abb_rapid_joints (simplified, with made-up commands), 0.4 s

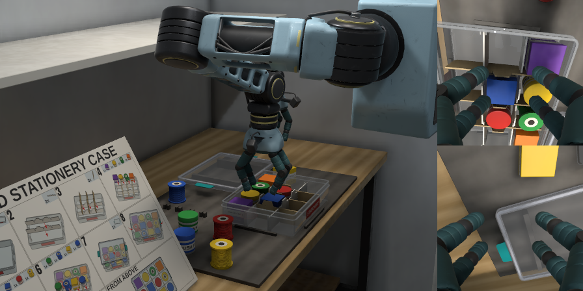R joints 79 53 -94 98 81 -78 -34, 481 -247 110, 0 0 -100, 18 98 0, 52, tips 19 -34 131, 19 34 131, -19 34 131, -19 -34 131. L joints 96 22 -118 117 83 -65 -73, 339 40 97, 0 0 -100, 98 20 0, 44, tips 19 30 132, 19 -30 131, -19 -30 131, -19 30 131. Torso joints 728. Base. Camera -290 1129 580, 54 -79 -30, -83 -56 -1
T_ROB_R: MoveAbsJ [79.1,53.4,-94.4,98.3,81.4,-77.8,-33.7], v10, fine, tool0;
T_ROB_R: g_MoveTo 52.0;
T_ROB_R: Set_thumb [18.9,-34.2,130.7];
T_ROB_R: Set_index [18.6,34.0,130.8];
T_ROB_R: Set_middle [-18.6,33.5,131.0];
T_ROB_R: Set_ring [-18.6,-33.9,130.8];
T_ROB_L: MoveAbsJ [95.7,22.3,-117.6,117.3,82.5,-65.1,-73.1], v10, fine, tool0;
T_ROB_L: g_MoveTo 44.3;
T_ROB_L: Set_thumb [18.8,30.5,131.6];
T_ROB_L: Set_index [18.6,-30.0,131.0];
T_ROB_L: Set_middle [-18.6,-29.9,130.8];
T_ROB_L: Set_ring [-18.6,30.1,130.8];
Set_torso [728.4];
Set_base [0.0,0.0,0.0];

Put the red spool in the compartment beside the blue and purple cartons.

T_ROB_R: MoveAbsJ [79.0,53.3,-94.4,98.2,81.4,-77.8,-33.8], v10, fine, tool0;
T_ROB_R: g_MoveTo 52.5;
T_ROB_R: Set_thumb [18.9,-34.4,130.7];
T_ROB_R: Set_index [18.6,34.3,130.8];
T_ROB_R: Set_middle [-18.6,33.6,131.1];
T_ROB_R: Set_ring [-18.6,-33.5,130.8];
T_ROB_L: MoveAbsJ [99.5,41.7,-123.2,123.5,80.5,-63.7,-70.7], v300, fine, tool0;
T_ROB_L: g_MoveTo 34.3;
T_ROB_L: Set_thumb [18.8,27.4,130.7];
T_ROB_L: Set_index [18.6,-25.7,130.7];
T_ROB_L: Set_middle [-18.6,-25.5,130.6];
T_ROB_L: Set_ring [-18.6,25.7,130.6];
Set_base [-0.2,-0.3,0.0];
